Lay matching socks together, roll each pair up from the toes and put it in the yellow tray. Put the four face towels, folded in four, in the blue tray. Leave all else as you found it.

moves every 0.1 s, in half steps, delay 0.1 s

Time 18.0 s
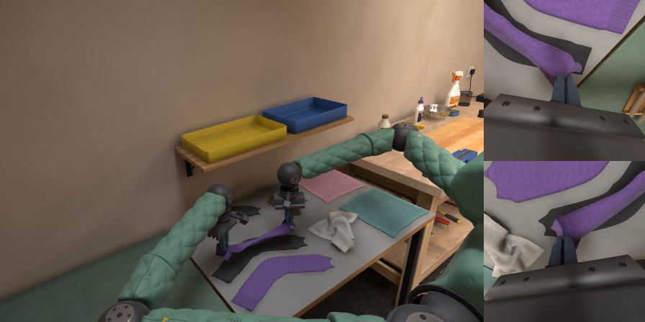C526 R536691500500600500400500500004e656622539 L475691470500600500445500417004e438635349

R531500461 L529498460
R530500463 L528500462
R529500460 L529502460
R527500459 L528500462
R527502461 L527502461
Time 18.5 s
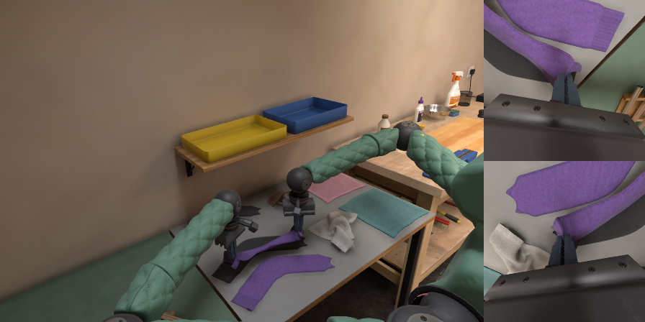C526 R543692490500600500400500500004e658622539 L482692459500600500445500417004e437635341

R524512467e499506502 L525510465
R524522469 L524522469
R523526470 L522526472
R522528472 L521528474
R519528473 L519526473
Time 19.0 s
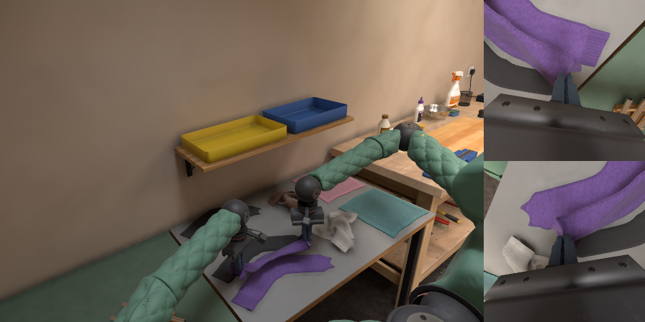C526 R549696481500600500400500500004e659623539 L487696451500600500445500417004e437637335

R520528472 L520526472e500506489
R520526472 L521526470e501510492
R519524473 L521524474e499512491
R513514484 L515514484
hold
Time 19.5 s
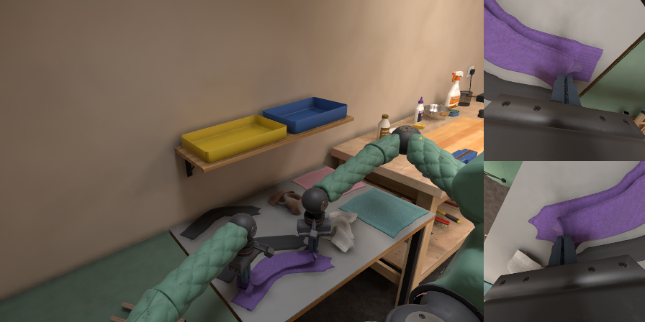C526 R554704474500600500400500500004e658627540 L492704443500600500445500417004e437639330

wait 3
R503498499
L503498499
R503506497 L503504497
R505512493 L507510494
R507514492 L509514493
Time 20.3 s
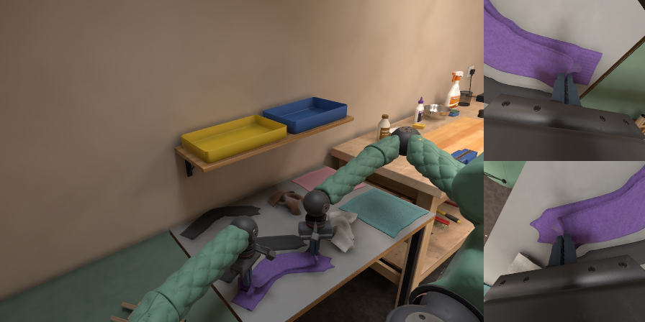C526 R554705473500600500400500500004e658628540 L493705443500600500445500417004e437640330

R507514492 L509514495
R506514491 L509514495
R506514491 L509514495
R506514491 L509514495
R505514493 L509512495
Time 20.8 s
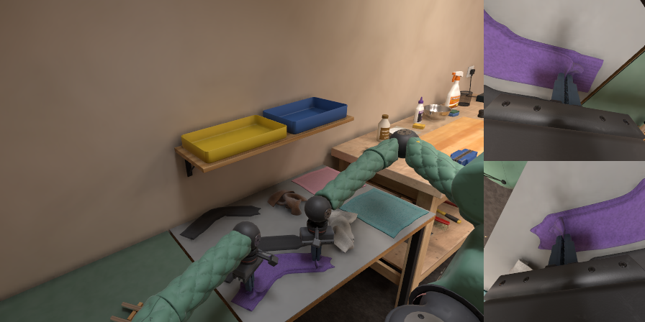C526 R556710471500600500400500500004e658631540 L495710441500600500445500417004e437642330

R504508495 L506508496
hold
hold
hold
R506498500500500500510 L500496496500500500510
R509498499500500500514e506498502 L499496493500500500514
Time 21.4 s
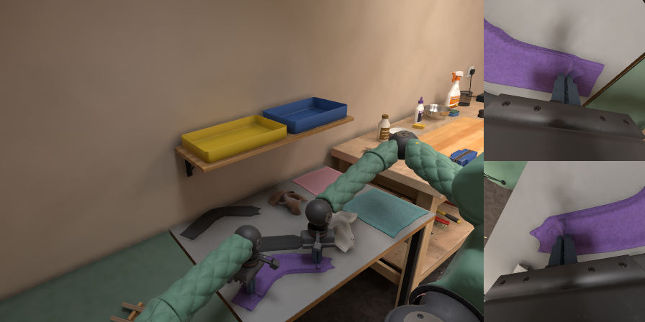C526 R556712470500600500400500500004e657632540 L495712440500600500445500417004e437643330

R512498498 L497498492
R512498498502500501511 L497498492500500500509
R511498500 L497498490
R511496500499500502508 L499496491499500502509
R511496500 L499496493
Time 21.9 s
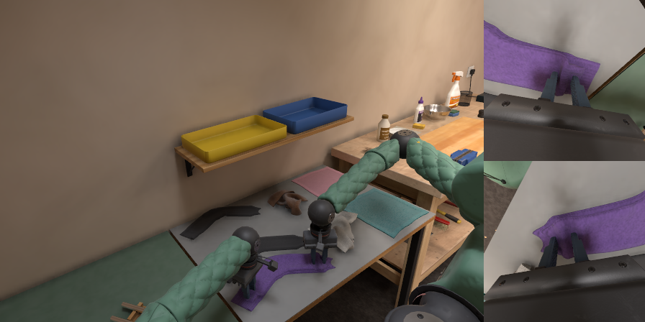C526 R558712470500600500400500500027e659631540 L494712439500600500445500417027e438643327

R511498500500500500509 L497496492500500500508
R511498500 L497496492
R511494500 L497494490
R513482499 L497484492
R518470499 L496470494
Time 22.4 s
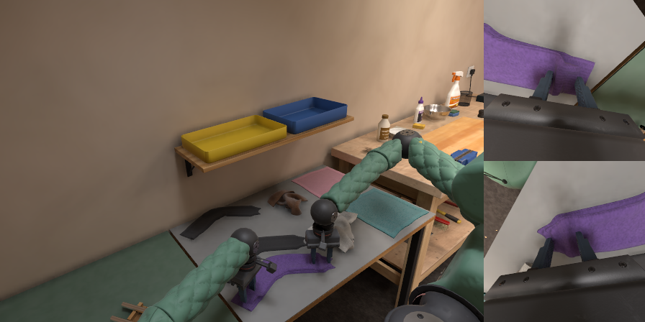C526 R560712470500600500400500500044e661631541 L493712437500600500445500417044e438643324

R518464499 L495462496
R517464500 L495462496
R517464500 L496464494e502486501
R517466500 L495466496
R512478498 L499476497
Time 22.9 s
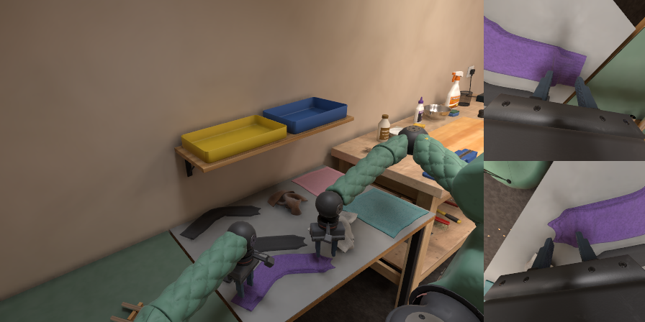C526 R564704470500600500400500500044e666627541 L491704435500600500445500417044e438640321

hold
R503498499
hold
R498498504 L498498504
R480500528e494500500 L484500528
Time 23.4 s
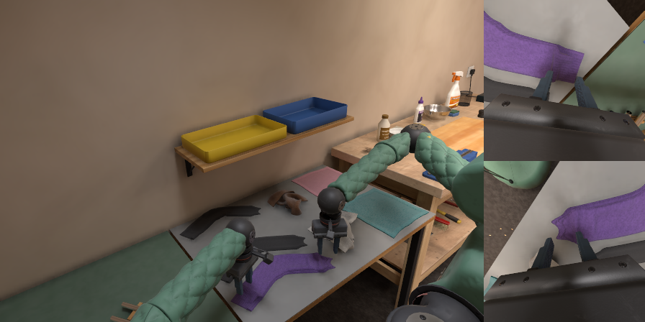C526 R565701470500600500400500500044e668626540 L491701435500600500445500417044e438639321

R460504555500500500496 L468502556500500500496
R451506568 L458504571
R450506570500500500494 L457504573499500502494e496498568
R450504570 L457502573e497496566
R451502567 L459502570e499502562
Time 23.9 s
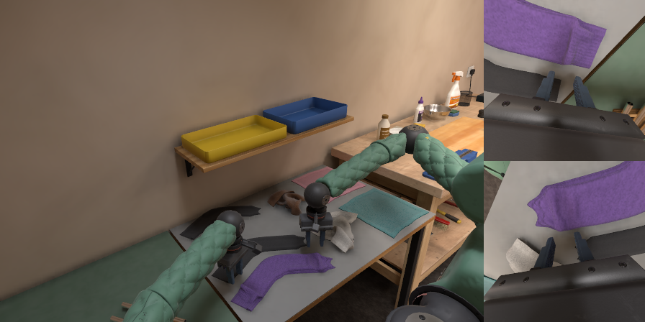C526 R555703483501600500400501500038e666626540 L482703449500600499445500417038e437639332

R451502568 L457504569e500506563
R448500570501500503496 L458502571502500501496
R451504568e470512499 L458502571
R451504568e462510498 L458502571
R446504573e460510497 L455502574
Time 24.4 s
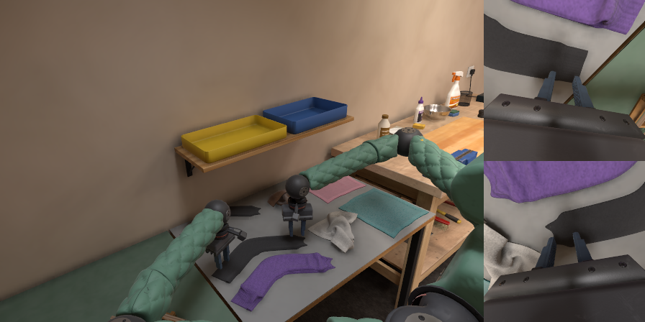C526 R542704502500600500400500500034e660628540 L470704468500600500445500417034e438639346

R446506575e457514495 L454506576
R442504578 L451504579
R444502579 L451502579
R445504577 L453502578e517508585
R442502580 L452502582e520510588
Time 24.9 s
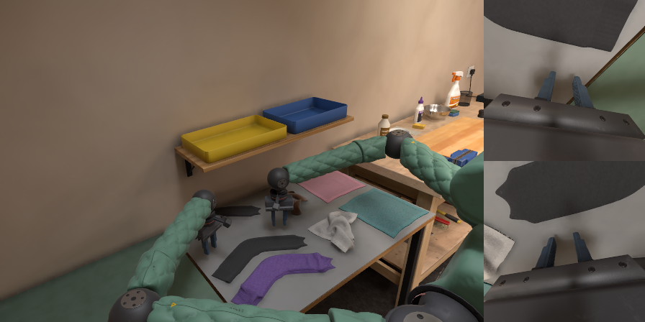C526 R526706522500600499400500500034e651630539 L457706488500600500445500417034e440640363

R441502577 L450500581e524510590
R442504578 L451504579e528514591
R442504578 L450502581e532512597
R442502578 L452502582
R442502578 L452500580
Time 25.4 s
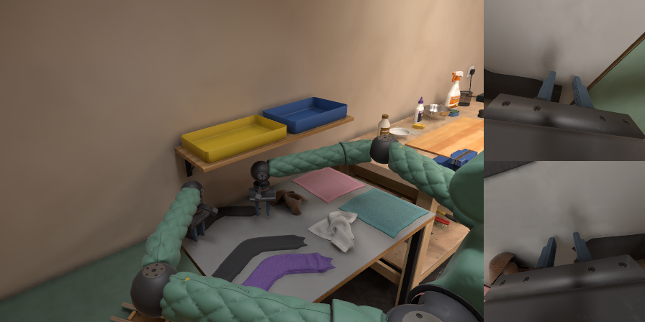C526 R511708544500600499400500500034e637634536 L443708510500600499445500417034e445641384

R446504573e414526472 L455502574
R467502545 L470500546
R490494515502500501500
R503492499
hold
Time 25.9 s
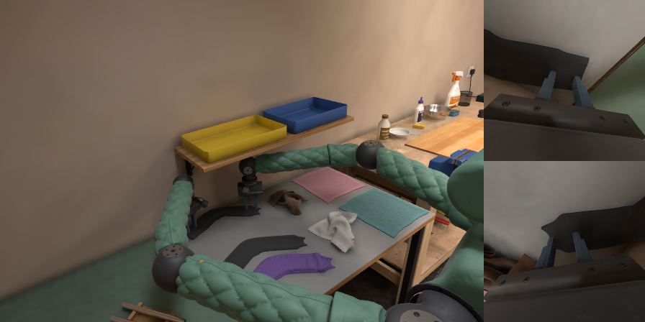C526 R500709558500600499400500500034e624636532 L434710525500600500445500417034e452643399

hold
hold
R500500500 L501500503
R500500500 L502498501
R503498499
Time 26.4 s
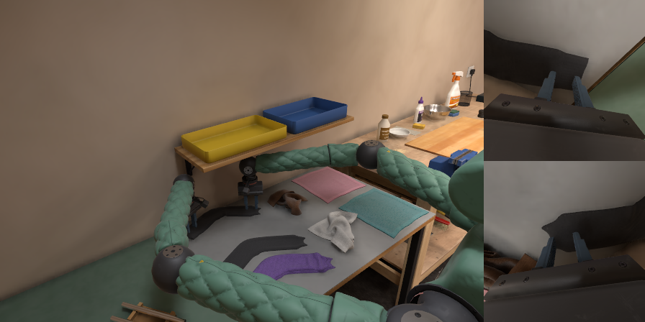C526 R500709558500600500400500500034e624636532 L434709525500600500445500417034e452643399

hold
hold
hold
R503504499 L503504499
R503510499 L503510497
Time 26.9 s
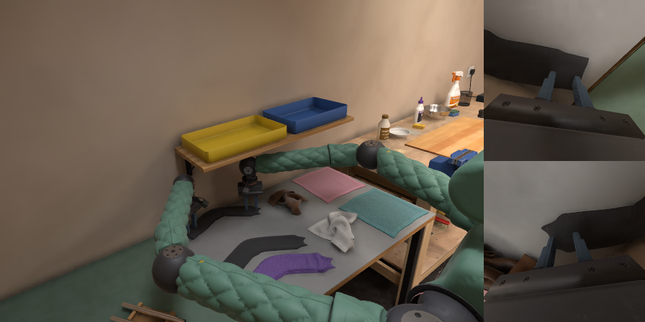C526 R500709558500600500400500500034e624636532 L434709525500600500445500417034e452643399

R503514497 L505514498
R503512497 L505512498
R503514497 L505512498
R503512499500500500496 L503510497500500500496
R501508498 L504506500
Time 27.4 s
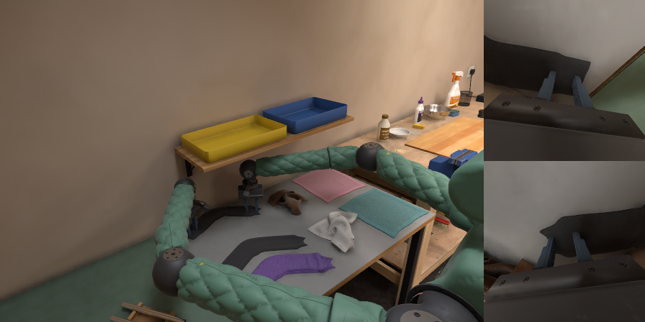C526 R500713558500600500400500500034e624639533 L434713525500600500445500417034e452645398

R499506497500500500490 L504506502500500500492
R498506499 L505506504e515506528
R498506499500500500497 L505506504500500500496e514506529
R498506499 L507506505e514514525
R498506499500500500496 L506506502500500500496
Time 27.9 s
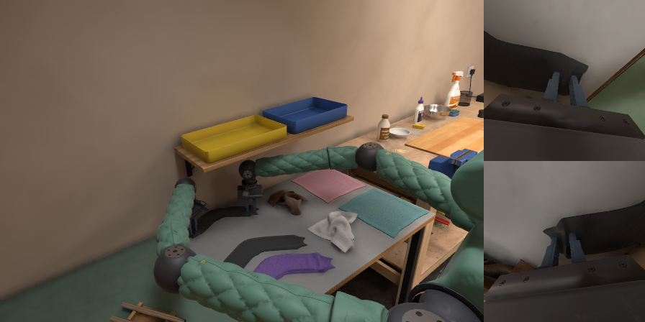C526 R499713558500600500400500500021e623639532 L435713525500600500445500417021e453644400

R496506500 L505506504
R496506498500500500496 L505506504500500500495
R498506499 L507506505
R498506499500500500496 L507506503500500500497
R498506499 L507506503
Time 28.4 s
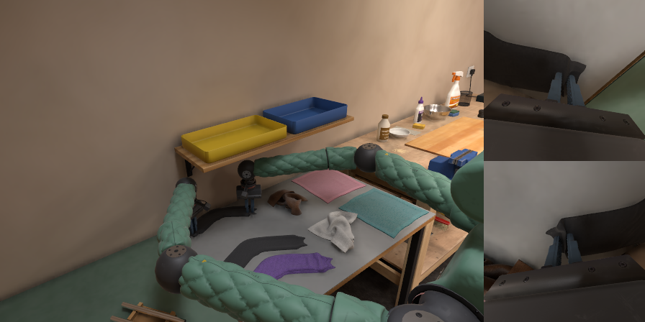C526 R498713558500600501400500500008e622639532 L435713526500600500445500417010e453645401

R498506499498500499495 L507506503500500500495
L506506502500500500495
R501506498500500500500
hold
hold
